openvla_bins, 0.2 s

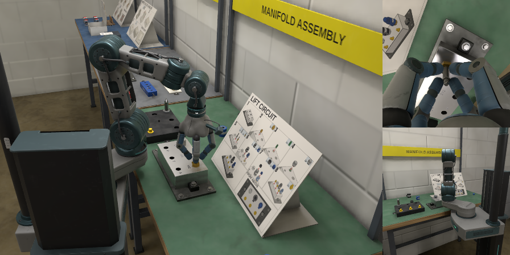R 15 94 1242, -1 87 49, -100 0 -3, 21, tips 0 -20 157, 20 0 157, 0 20 157, -21 0 158. Base. Camera 1701, 1 -87 -49

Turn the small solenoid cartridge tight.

128 128 128 128 101 113 35 128 128 128 128 128 128 128 128 128 128 128 128 128 128 128
